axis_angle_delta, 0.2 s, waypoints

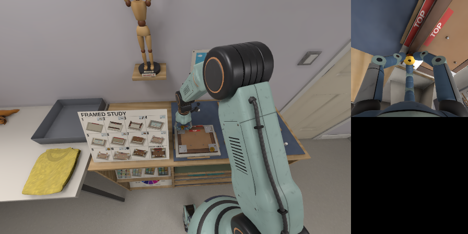R 479 129 59, 0 0 -100, -100 5 0, 19, tips 0 -17 145, 15 9 145, -15 9 146. Base. Camera 43 205 737, 60 -4 -80, -7 -100 0

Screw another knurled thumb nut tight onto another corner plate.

rotation: 0.00 0.00 -1.00 17.0; gripper: 0.4; thumb: 0.0 0.9 -0.4; index: -1.3 -0.6 -0.7; middle: 1.3 -0.8 -0.8
base: 0.0 0.0 0.0
